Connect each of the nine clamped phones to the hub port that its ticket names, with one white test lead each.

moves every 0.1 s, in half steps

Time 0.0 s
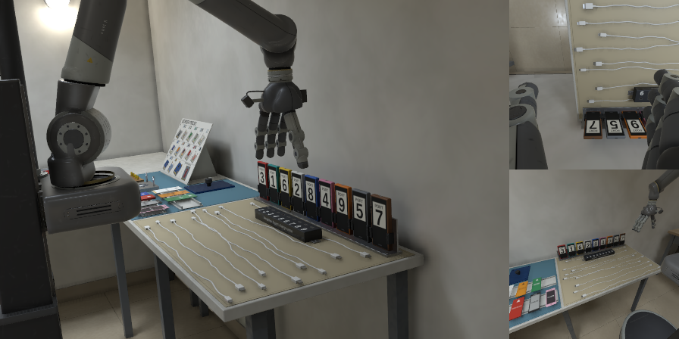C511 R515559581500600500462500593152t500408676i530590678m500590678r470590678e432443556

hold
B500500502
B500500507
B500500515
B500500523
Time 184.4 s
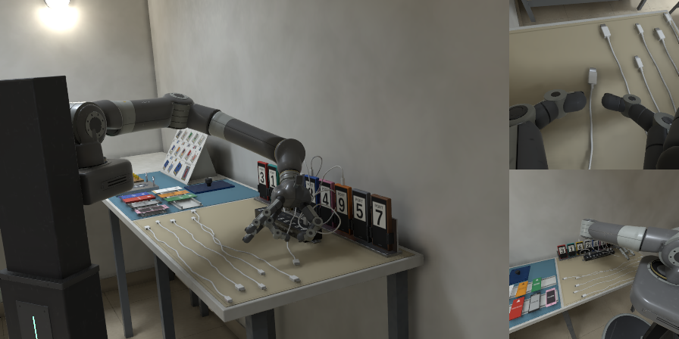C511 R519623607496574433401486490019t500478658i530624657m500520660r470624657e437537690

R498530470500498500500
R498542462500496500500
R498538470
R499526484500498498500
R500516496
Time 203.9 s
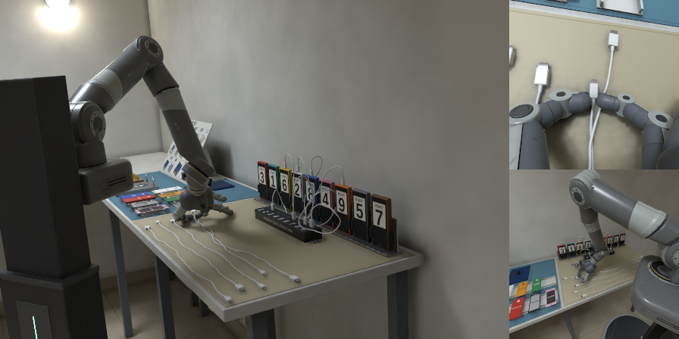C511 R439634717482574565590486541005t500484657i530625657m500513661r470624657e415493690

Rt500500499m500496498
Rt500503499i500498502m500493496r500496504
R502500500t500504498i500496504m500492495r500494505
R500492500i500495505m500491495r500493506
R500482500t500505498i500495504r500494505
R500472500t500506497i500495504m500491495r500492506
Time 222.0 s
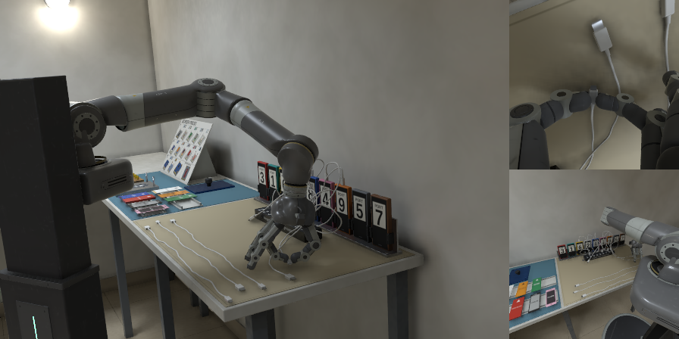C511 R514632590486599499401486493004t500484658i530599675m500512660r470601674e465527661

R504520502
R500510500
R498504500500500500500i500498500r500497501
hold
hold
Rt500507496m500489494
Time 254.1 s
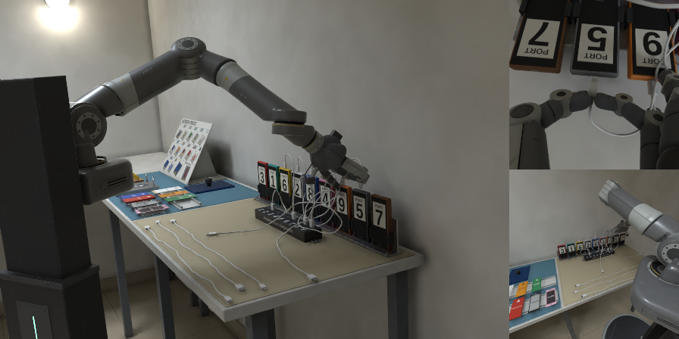C511 R568589629568566532456503589004t500483660i530595676m500510661r470595676e454497664

R502494500494500498500t500512493m500485491
R502500502490500495500t500508495i500499500m500490495r500499501
R500504502492500496500
R500506500
R500508498t500509495m500489494
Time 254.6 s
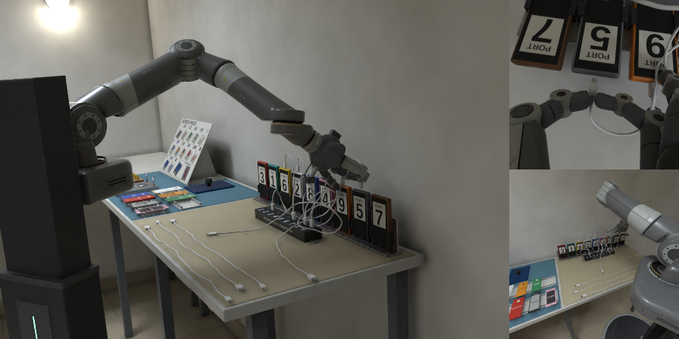C511 R568589630570566528455509589004t500484660i530595676m500511661r470595677e452499667

R502508498t500510494m500487492r500499500
R500506498t500511493m500485491r500499500
R500506498t500512492m500483490
R500506498t500513491m500481488
Rt500515491m500480487
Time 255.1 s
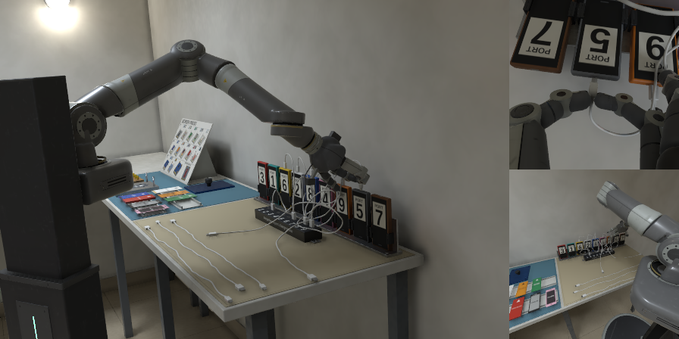C511 R568590629570565529455508589004t500484660i530595676m500511661r470596675e453499666

hold
hold
R500504500494504508500t500514491
R500502502489508515500
R502502502487510521500m500481488e489508517
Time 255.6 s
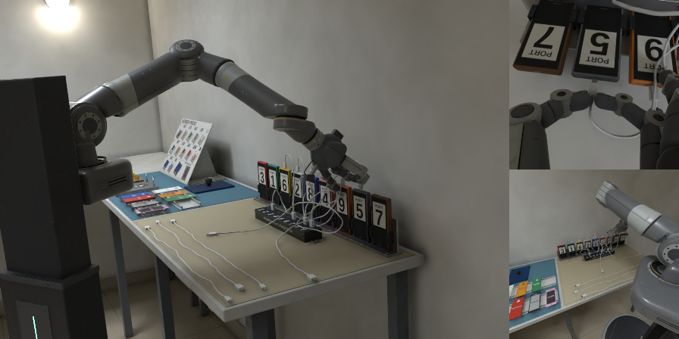C511 R568590630565572524458509590003t500484660i530595676m500510661r470597675e452499667

R504502502487510527500
R504502502484506529500
R504502500484502529500
R502500500486500529500
R502500502486500529500t500513491m500482489
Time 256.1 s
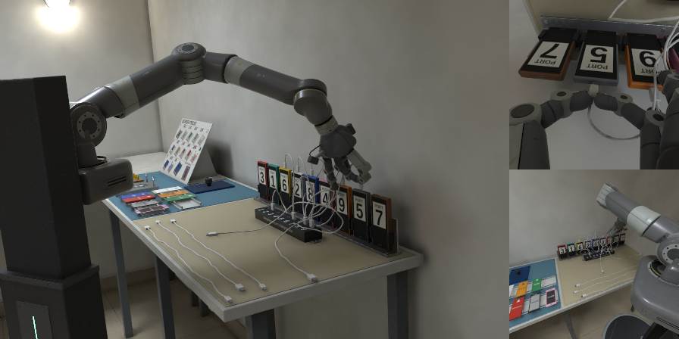C511 R568590629544589511459509591003t500484660i530595676m500510660r470595676e454501666

R502502502486500529500
R502502502488502529500t500512492m500484491
R502502502489502527500t500513491m500482490
R502504502489500527500
R500504502489500527500
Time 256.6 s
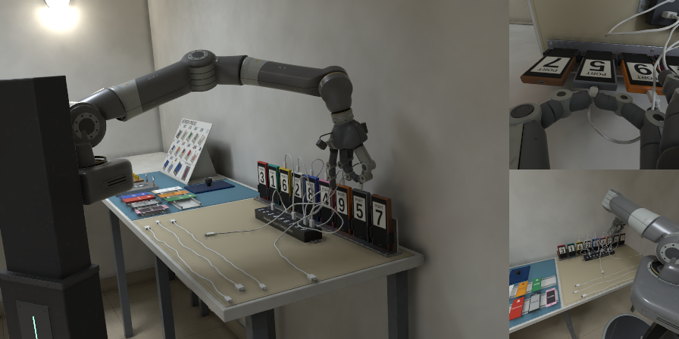C511 R568590629518598500457508590003t500483660i530595676m500510660r470595676e461507659

R500504500489500525500
R500504500493500516500
R500504500498500506500
hold
hold
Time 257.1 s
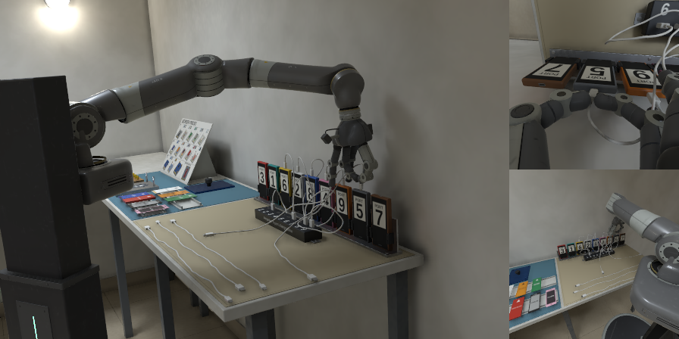C511 R568590629509599495457509590003t500483660i530595676m500510660r470595676e466510653

R496506502490498495500t500515490m500480488r500501500
R496506506480498491500t500519487m500475483
R496508508484500491500m500474483
R498512504r500499500
R498516502
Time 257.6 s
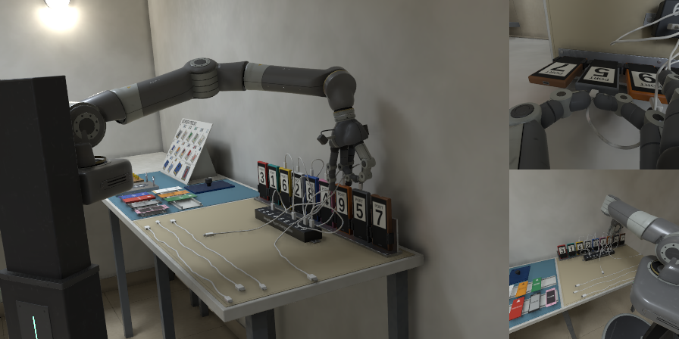C511 R568591629515598485457520588003t500483661i530595676m500510660r470595676e462512661

R498520502t500520486
R496522504
R496522504
R498526502
R498530502
